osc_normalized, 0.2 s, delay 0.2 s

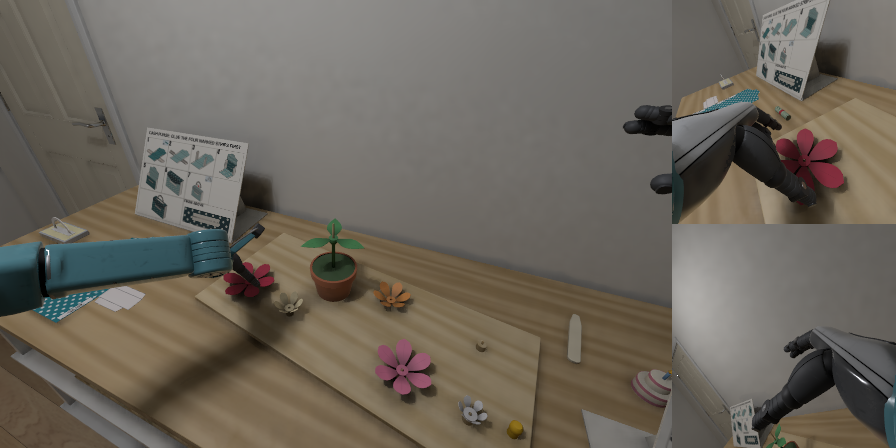R 502 -211 457, 26 97 -3, 94 -24 23, 96, tips 15 -12 123, 21 106 124, 4 106 125. L 628 355 80, 41 -19 -89, -42 -91 0, 71, tips 16 12 123, 15 -105 124, 6 -44 74. Base. Camera 168 20 550, 82 19 -54, 22 -97 0

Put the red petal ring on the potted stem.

[0.000, 0.000, 0.000, 0.000, 0.000, 0.000, -1.00, 0.000, 0.000, 0.000, 0.000, 0.000, 0.000, 0.000, 0.000, 0.000, 0.043, -0.015, -0.093, 0.000, 0.000, 0.000, -0.48, 0.000, 0.000, 0.000, 0.000, 0.000, 0.000, 0.000, 0.000, 0.000, 0.000, 0.000, 0.000]
